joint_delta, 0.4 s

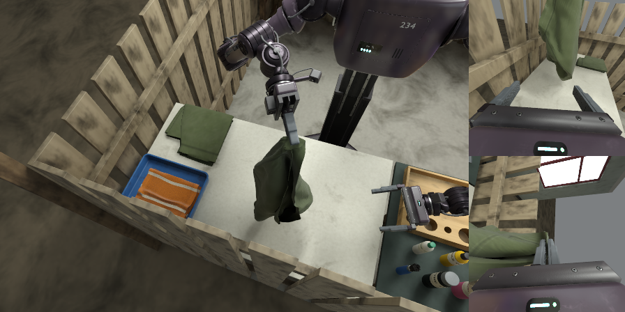R joints 33 50 -2 131 -62 -25 2, 546 -158 628, 84 48 -24, 21 12 97, 4. L joints 13 46 -21 91 -54 20 26, 514 139 294, 32 -88 -34, -94 -34 0, 110. Torso joints 934. Base. Camera 885 -120 1211, -39 -24 -89, -35 93 -9

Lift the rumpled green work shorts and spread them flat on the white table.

R500500501501501500499502 B500500500
